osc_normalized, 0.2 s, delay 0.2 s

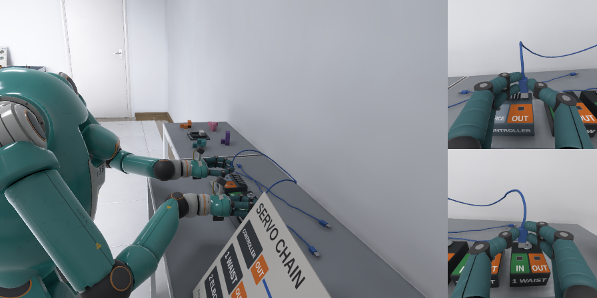R 573 -145 129, 100 -7 -5, -6 -99 13, 7, tips 0 -12 144, 12 11 145, -12 13 146. L 568 125 131, 100 7 -5, 6 -99 -14, 7, tips 0 15 145, 12 -9 146, -12 -10 146. Base. Camera 225 -878 582, 29 90 -34, 96 -29 5

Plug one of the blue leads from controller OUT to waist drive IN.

[0.010, 0.002, -0.024, 0.000, 0.000, 0.000, 1.00, 0.000, -0.025, 0.006, 0.000, 0.012, 0.000, 0.000, 0.012, 0.006, 0.011, -0.002, -0.016, 0.000, 0.000, 0.000, 1.00, 0.000, 0.000, 0.000, 0.000, 0.000, 0.000, 0.000, 0.000, 0.000, 0.000, 0.000, 0.000]
